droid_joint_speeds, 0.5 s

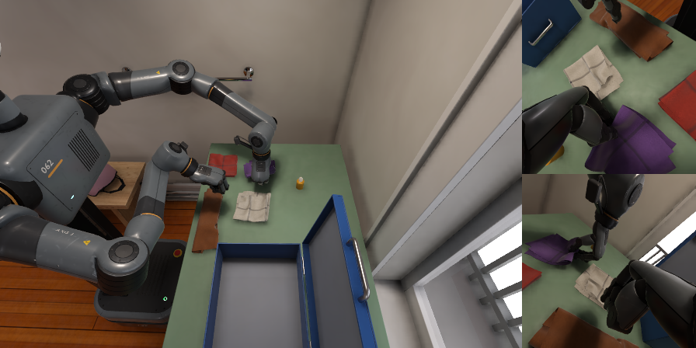R joints 71 27 -89 116 26 -94 109, 478 93 104, 13 -1 -99, 99 -3 13, 0, tips 24 44 81, 24 48 124, 6 44 75, -13 40 67. L joints 78 50 -96 60 -71 64 110, 608 219 38, 2 52 -85, 1 85 53, 0, tips 16 -34 125, 24 -50 125, 6 -52 125, -13 -48 121. Torso joints 621. Base. Camera 665 -450 825, -5 65 -76, 100 5 -2

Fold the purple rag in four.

[0.00, 0.00, 0.00, 0.00, 0.00, 0.00, 0.00, 1.00, 0.000, 0.000, 0.000, 0.000, 0.000, 0.000, 0.000, 0.000, 0.000, 0.000, 0.000, 0.000, 0.00, -0.01, 0.00, -0.01, 0.00, 0.00, 0.01, 1.00, -0.004, 0.042, 0.011, 0.003, -0.041, 0.011, 0.000, -0.030, 0.004, -0.003, -0.026, 0.002, 0.000, 0.000, 0.000, 0.000]
